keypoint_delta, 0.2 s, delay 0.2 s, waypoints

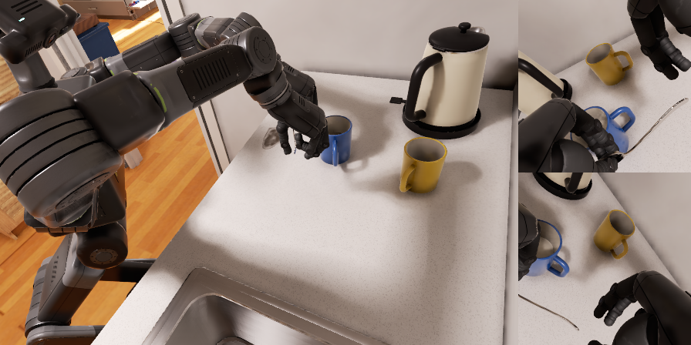R 5 439 509, -21 98 4, 98 21 -6, 24, tips 15 27 124, 24 66 126, 6 66 125, -9 40 66, -21 39 59. L 15 471 640, -2 99 -10, -97 1 23, 0, tips 15 -40 124, 23 -52 125, 7 -52 125, -10 -43 56, -22 -42 51. Camera 595, -12 69 72, 99 16 0

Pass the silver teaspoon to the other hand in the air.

R498503510508502499494499500t501506499i499497499m500497499r500500499l500499501 L501500500498500500498500499t502483494i498510496m499508496r500500500l500500500
